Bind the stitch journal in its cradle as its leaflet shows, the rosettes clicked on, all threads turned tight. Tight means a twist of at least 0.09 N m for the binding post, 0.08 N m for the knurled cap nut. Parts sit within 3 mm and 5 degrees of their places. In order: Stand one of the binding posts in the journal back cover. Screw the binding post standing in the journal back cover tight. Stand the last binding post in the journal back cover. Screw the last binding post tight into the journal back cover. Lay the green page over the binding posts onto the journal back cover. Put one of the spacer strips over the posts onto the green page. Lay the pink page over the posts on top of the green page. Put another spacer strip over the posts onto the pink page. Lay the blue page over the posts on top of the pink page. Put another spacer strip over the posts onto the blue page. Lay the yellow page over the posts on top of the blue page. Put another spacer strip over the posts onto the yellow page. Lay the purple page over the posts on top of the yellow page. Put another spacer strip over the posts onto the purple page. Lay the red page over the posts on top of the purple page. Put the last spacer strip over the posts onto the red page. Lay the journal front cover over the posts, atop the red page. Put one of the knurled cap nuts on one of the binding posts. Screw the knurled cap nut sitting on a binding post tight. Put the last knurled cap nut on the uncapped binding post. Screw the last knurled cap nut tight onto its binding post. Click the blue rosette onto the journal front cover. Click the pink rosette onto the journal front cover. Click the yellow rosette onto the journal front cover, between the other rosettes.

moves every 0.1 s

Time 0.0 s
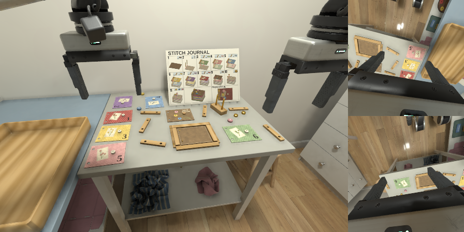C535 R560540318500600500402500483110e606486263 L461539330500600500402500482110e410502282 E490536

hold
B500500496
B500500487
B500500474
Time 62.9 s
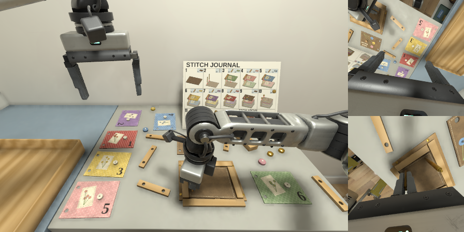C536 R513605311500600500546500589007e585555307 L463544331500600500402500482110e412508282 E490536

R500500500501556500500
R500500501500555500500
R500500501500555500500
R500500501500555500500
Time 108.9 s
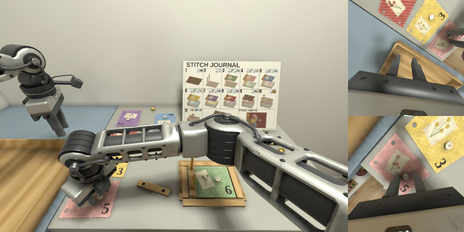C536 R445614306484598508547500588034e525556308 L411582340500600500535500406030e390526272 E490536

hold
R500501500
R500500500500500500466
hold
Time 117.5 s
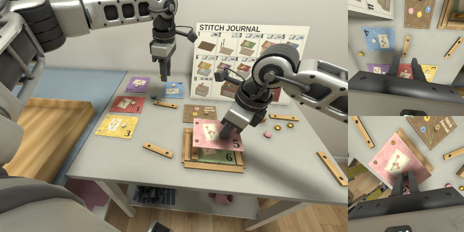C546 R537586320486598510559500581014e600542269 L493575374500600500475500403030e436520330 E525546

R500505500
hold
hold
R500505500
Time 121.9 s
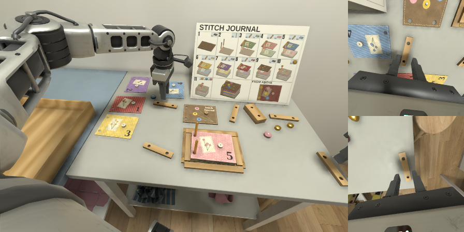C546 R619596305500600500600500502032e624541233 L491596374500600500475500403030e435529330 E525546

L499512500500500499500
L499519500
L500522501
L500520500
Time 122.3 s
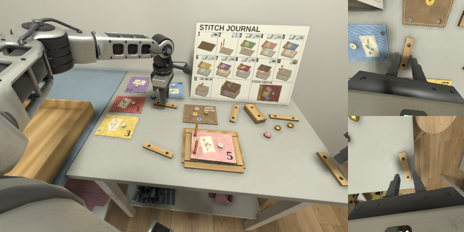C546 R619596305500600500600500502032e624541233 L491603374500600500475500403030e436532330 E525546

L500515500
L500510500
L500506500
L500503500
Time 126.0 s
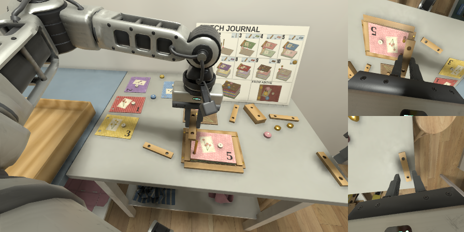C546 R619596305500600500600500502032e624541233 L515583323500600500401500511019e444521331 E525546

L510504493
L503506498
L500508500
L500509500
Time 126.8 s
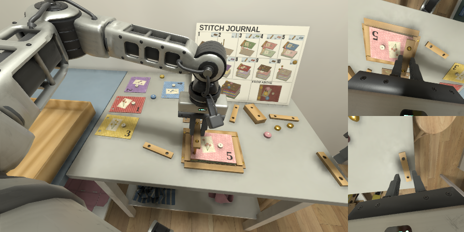C546 R619596305500600500600500502032e624541233 L517589321500600500401500510019e447524332 E525546

hold
L500505500
L500512500
L500521500
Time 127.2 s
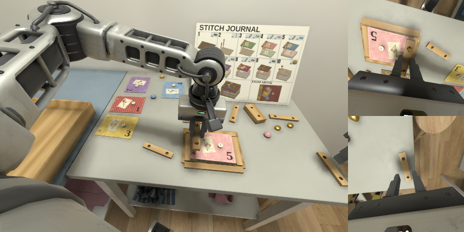C546 R619596305500600500600500502032e624541233 L518592321500600500401500510019e447525332 E525546

L500525501
L500524500
L500518500
L500512500
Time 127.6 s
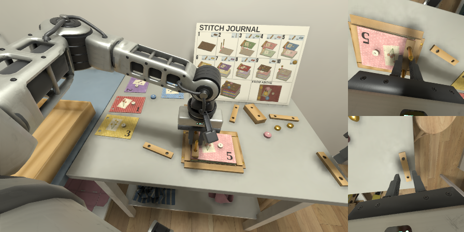C546 R619596305500600500600500502032e624541233 L518601321500600500401500511019e448530332 E525546

L500507500
hold
L500501500500500500511
hold
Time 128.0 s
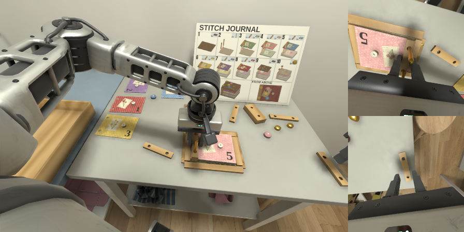C546 R619596305500600500600500502032e624541233 L518603321500600500401500510030e448531332 E525546

hold
hold
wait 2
L500492500
L499482501499499500500
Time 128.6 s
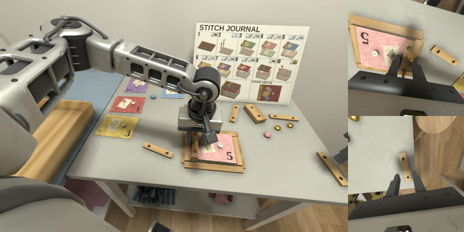C546 R619596304500600500600500502032e624541232 L518600321500600500401500510030e448530332 E525546

L498467506499494500500e495481499
L497455512499486500500e492475498
L496450524497472500500e488477497
L493451534495460499504e484480496
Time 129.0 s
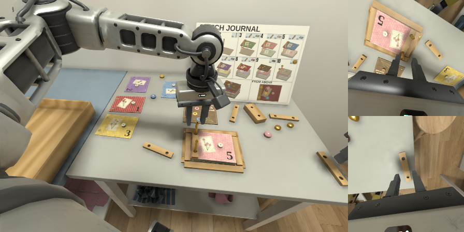C546 R619596305500600500600500502032e624541233 L516581329501600496402500479030e444521331 E525546

L492453541495454498500
L492455543495451498500
L492459544495450497500
L492463545497449496500
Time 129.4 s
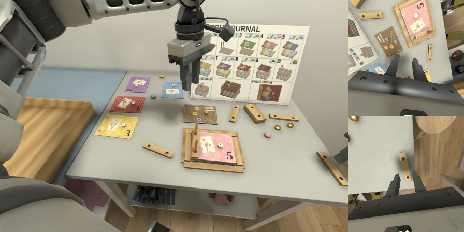C546 R619596305500600500600500502032e624541233 L512562348510599493442500419034e439515329 E525546

L493471546498449495500
L493481546498449495500e497491497
L492497547499449495500
L492512548501449495500
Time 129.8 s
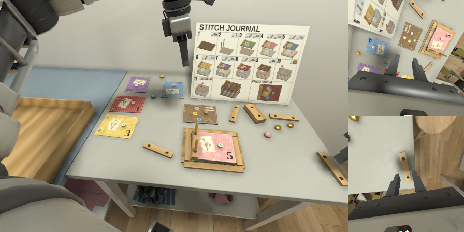C546 R619596305500600500600500502032e624541233 L509556368520598502515499401034e437511328 E525546

L491526549502449495500
L490534549503449495500
L489541548504450496500
L489544548505450497500
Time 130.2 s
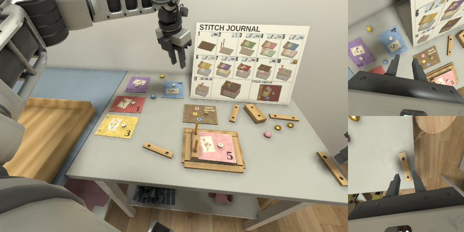C546 R619596305500600500600500502032e624541233 L504571389517596521579500439034e439517330 E525546

L490545546506451497500
L490544542506455498500
L492541529504469499500
L496536516503483500500
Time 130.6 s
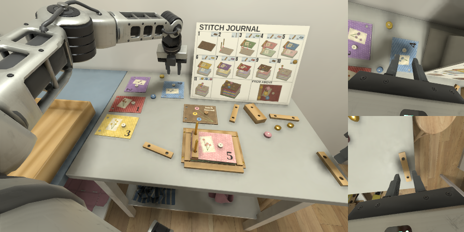C546 R619596304500600500600500502032e624541232 L499589404504594533600499491034e450525332 E525546

L499527506502493501500
L501517501
L501508499
hold
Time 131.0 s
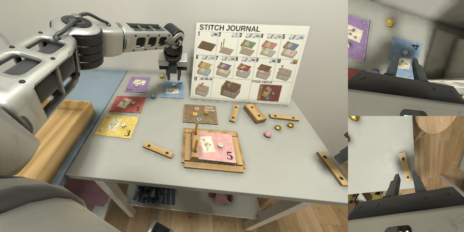C546 R619596305500600500600500502032e624541232 L499595405502594534600500495034e453529332 E525546

hold
hold
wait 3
L499505503
L499511506
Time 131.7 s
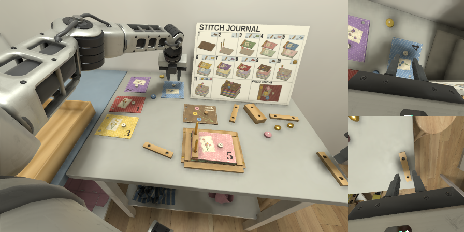C546 R619596305500600500600500502032e624541233 L499597406501594534600500495034e453530332 E525546

L500519508
L500522508500500499500
L500519507
L501513506
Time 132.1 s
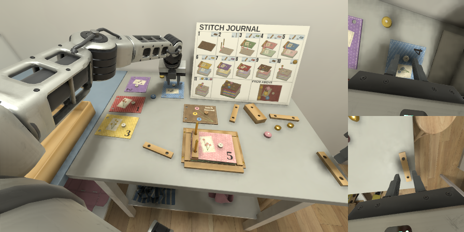C546 R619596305500600500600500502032e624541232 L499605409502594534600500495034e458536332 E525546

L501509504
L500506502
hold
L500501500
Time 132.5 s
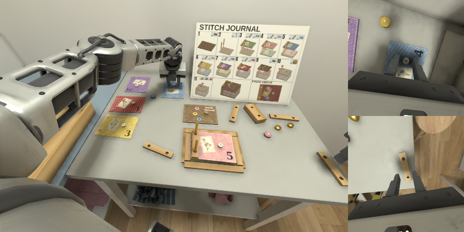C546 R619596305500600500600500502032e624541233 L499607410502594534600500494034e461538331 E525546

L500500500500499500466
hold
hold
hold
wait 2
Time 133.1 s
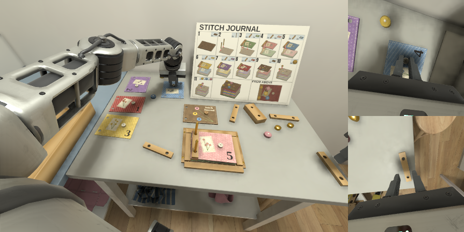C546 R619596305500600500600500502032e624541233 L499607410502594534600500495014e461538331 E525546

L500492500
L500482499500502500500
L497469492500508500500
Re500499500 L495463481500516500500e458469502
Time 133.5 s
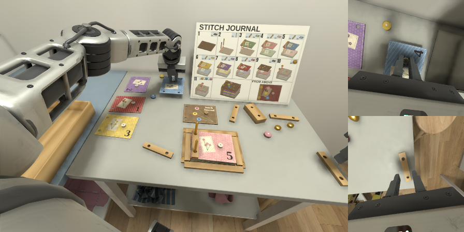C546 R619596304500600500600500502032e624541232 L498598407505594535599500487014e455533332 E525546

L494469468500526500500
L495481457499534500500
L505487452499538500500
L523488448499540500500
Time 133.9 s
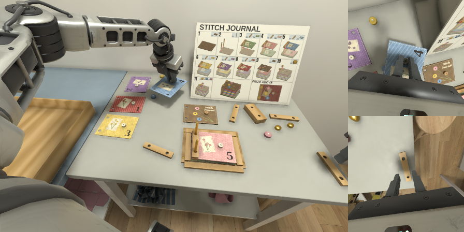C546 R619596305500600500600500502032e624541233 L500589389520594528581500441014e434525330 E525546

L537488445499540500500
L541489444500540500500
L540490445500540500500e509494502
L539490446499539500500e514495503
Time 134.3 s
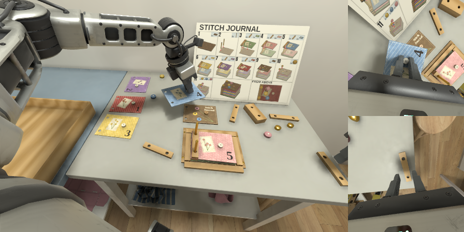C546 R619596305500600500600500502032e624541233 L517584366532594512534501406014e433523329 E525546

L536490450499536500500
L529492458499530500500
L521494469500522500500
L514496480500514500500
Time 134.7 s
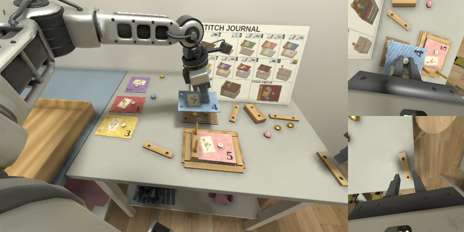C546 R619596305500600500600500502032e624541233 L528581350534594498494500400014e440522331 E525546

L508498488499508500500
hold
hold
hold
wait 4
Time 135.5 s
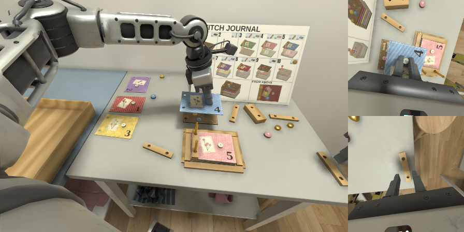C546 R619596305500600500600500502032e624541233 L530581348534594496490499401014e442523331 E525546

L501500494501500500500
L503500488
L506500480
L508501475
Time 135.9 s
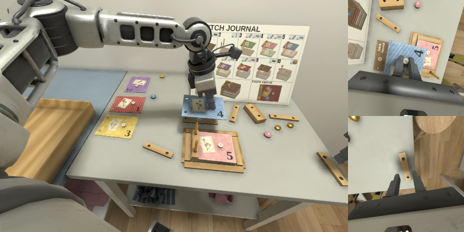C546 R619596305500600500600500502032e624541233 L531581341534594497490500401014e442522331 E525546

L509501472
L508501472
L508501472
L508501472
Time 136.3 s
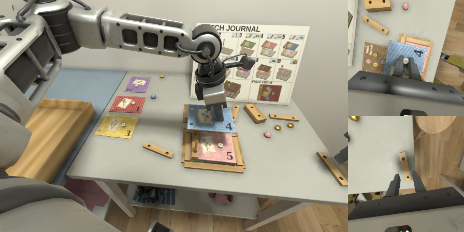C546 R619596305500600500600500502032e624541233 L535581329534594497490500401014e445521331 E525546

L508501473
L507501475e509494500
L505501481499501499500
L503501489
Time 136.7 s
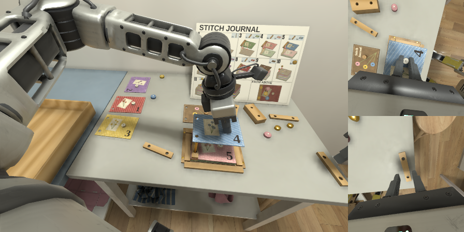C546 R619596305500600500600500502032e624541233 L538582320535594496489500401014e448519331 E525546

L502503495
L501506498
L500509500
L500509500
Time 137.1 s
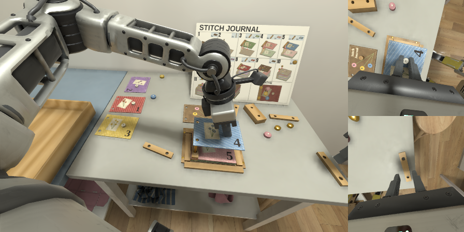C546 R619596305500600500600500502032e624541233 L538585319535594496489500401014e449521332 E525546

L500508500
L500507500
L500505500
hold
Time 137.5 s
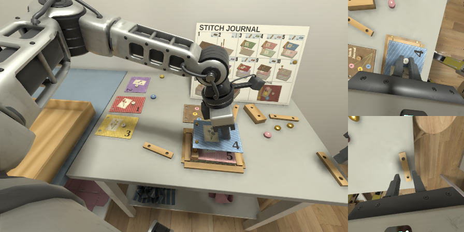C546 R619596305500600500600500502032e624541233 L538587319535594496489500401014e449522332 E525546

hold
hold
R500506500 L500506500
R500512500 L500512500
R500519500 L500516500
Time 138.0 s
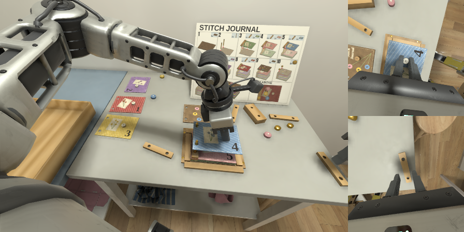C546 R619599305500600500600500502032e624542233 L538590319535594496489500401014e450523332 E525546

R500522500 L500517501
R500520500 L500517500
R500515501 L500516500
R500510500 L500511500501500500500
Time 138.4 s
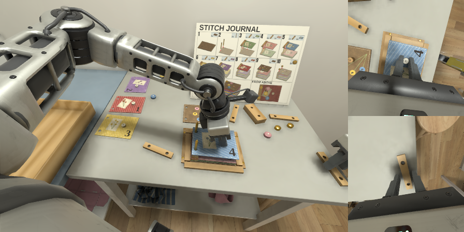C546 R619607305500600500600500502032e623545233 L538597319535594496489500401014e450527332 E525546

R500506500 L500507500
R500503500 L500503500
hold
hold
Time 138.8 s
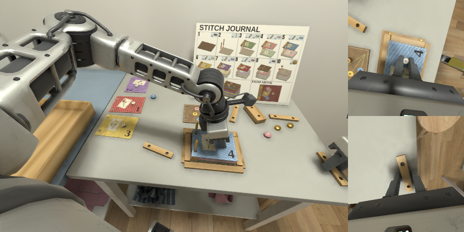C546 R619609305500600500600500502032e623546233 L538599319534594497489500401014e451528332 E525546

R500500500500500500468 L500501500500500500513
hold
hold
hold
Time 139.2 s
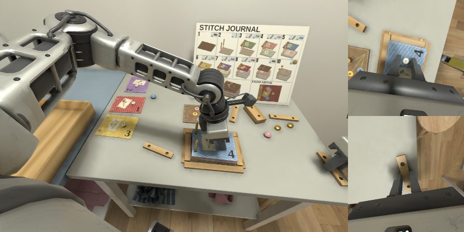C546 R619609305500600500600500502019e623546233 L538599319534594497489500401027e451528332 E525546

hold
hold
R500493500 L500492500
R498484500 L499482501500499500500
R489472502 L491469503500495501500e490478498
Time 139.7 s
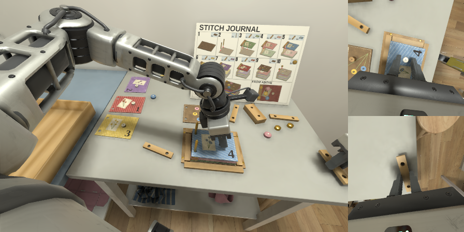C546 R618604305500600500600500502019e623545233 L538594319534594497491500400027e450526332 E525546

R478466503500501500500 L480461507500489502500
R461472504500502500500 L464464513500479504500
R448483505 L450473517499470506507
R441489507499502500500 L442480519498466507500
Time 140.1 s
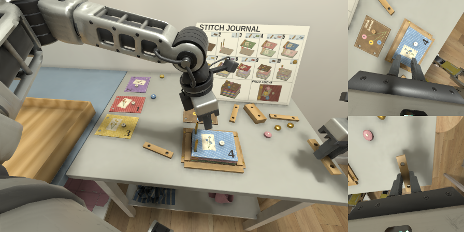C546 R600593307500600500600500500019e623542237 L520579325527596507525500403027e437516329 E525546

R441490507500503500500e490499525 L439484520497465508500
R441491507500503501500e488498527 L437488520496464507500
R441491507500502501500 L437492519496464507500
R440491507500502500500 L437501518495464506500
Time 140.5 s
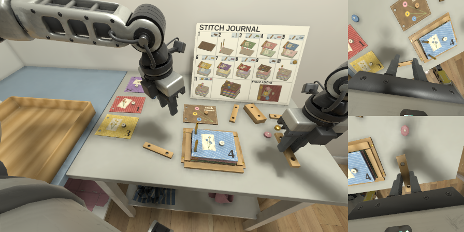C546 R574589309500600500600500496019e617542249 L494575333513598512571500430034e417514322 E525546

R440491507500502500500 L438509519494464506500e461509478
R441491507500502500500 L439516518493464505500
R442490506500502501500 L440519517493465504500
R443491506500502501500 L442521516493466503500
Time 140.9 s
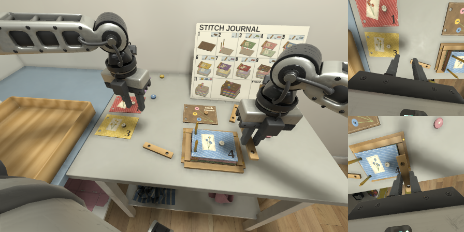C546 R548585312500600500600500493019e605541264 L467582340502600506597499475034e401520311 E525546

R446492506500502500500 L447522514494469502500
R455493505500502500500 L463526510496478501500
R465494504 L479528506498488501500
R477496503500501501500 L492523503499495501500
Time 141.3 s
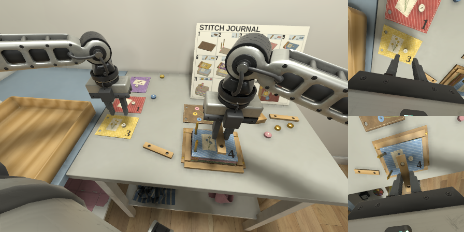C546 R530582313500600500600500490019e591540275 L454593344500600500600500504034e394526304 E525546

R486498502 L498515501
R494499501 L500507500
hold
hold
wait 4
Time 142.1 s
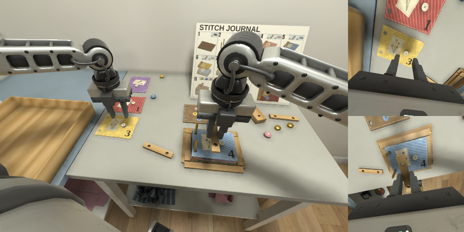C546 R528582314500600500599500490019e588540277 L453595344500600500600500504034e394527305 E525546

R494501504
R487502509
R482502513500500499500 L500501500
R482501514
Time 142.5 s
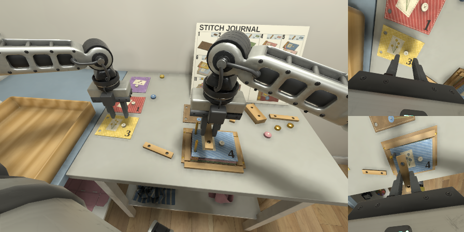C546 R523583317500600499599500490019e583539279 L453595344500600500600500504034e394527305 E525546

R484501512
R487502510
R493504506
R498506502
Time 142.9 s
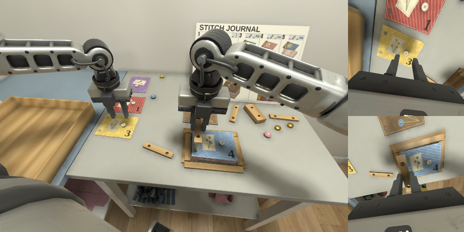C546 R518584321501600500599499490019e577539282 L453596344500600500600500504034e395527305 E525546

R500508500
R500509499
R500509499
R500508500
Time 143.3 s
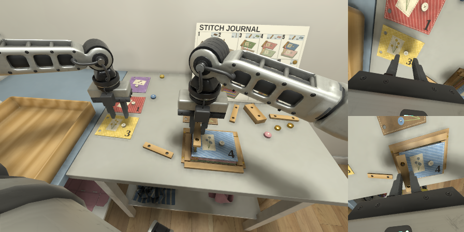C546 R517587321500600500599500490019e577541281 L453596344500600500600500504034e395527305 E525546

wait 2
R500500500
hold
R500501500 L500501500
R500506500 L500505500
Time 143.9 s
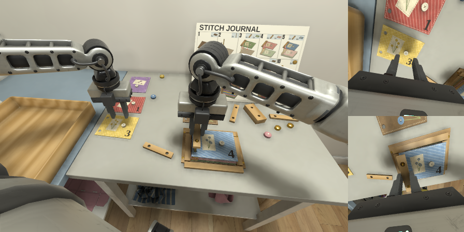C546 R517589321500600500599500490019e577541281 L453596344500600500600500504034e395527305 E525546

R500511500 L500512499
R500515500 L500519499
R500516500 L500523500
R500516500 L500520500e505499504
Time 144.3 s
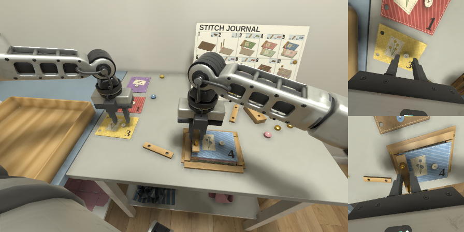C546 R517595321500600500599500490019e577544281 L453603344500600500600500504034e395528306 E525546

R500514500 L500515500
R500511500 L501509501
R500507500 L500506500
L500503500
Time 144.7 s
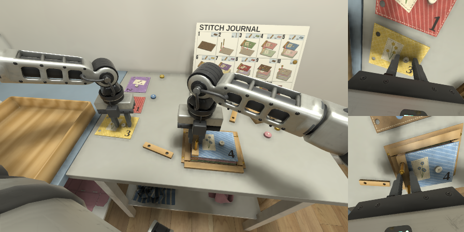C546 R517599321500600500599500490019e577546280 L453608344500600500600500504034e397528307 E525546

hold
hold
R500501500499501500511 L500500500500500500466
hold
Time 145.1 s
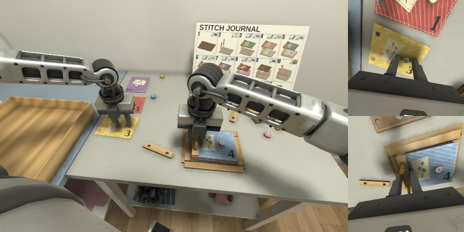C546 R518599321500600500599500489030e577546280 L453608344500600500600500504029e397528307 E525546

hold
hold
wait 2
R500492500 L500492500
R502482500 L502482499
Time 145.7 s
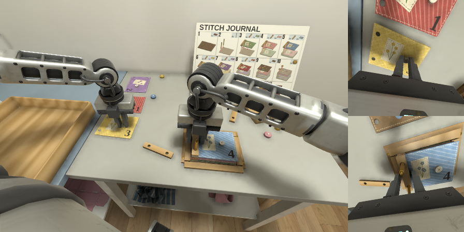C546 R517598321500600499599500489030e577546280 L453607344500600500600500504014e396528307 E525546

R510467501500501500500 L510468497
R520458503500503500500 L522459494
R537461506500505500500 L537460490500499500500
R552470508500507500500 L549467486
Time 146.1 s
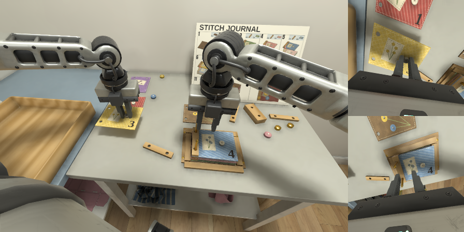C546 R526583323500600500599500485030e583538279 L463591341500600501600500505014e399524310 E525546

R559475509500508500500 L555471484e536479528
R559476509500509500500e532478482 L557473484e541475527
R559476510500509500500e528478483 L558476484
R560475510500508500500 L559481483
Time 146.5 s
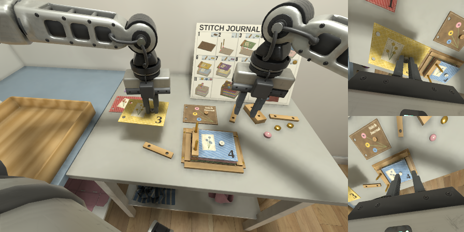C546 R552572327500600500596500472030e597530272 L487580335499600501600501505014e417514322 E525546

R559477509500508500500 L560490483499499499500
R555478509500508500500e514480487 L561498483
R547481507500507499500e509480491 L562503483
R538484506500506499500e505485493 L561506482
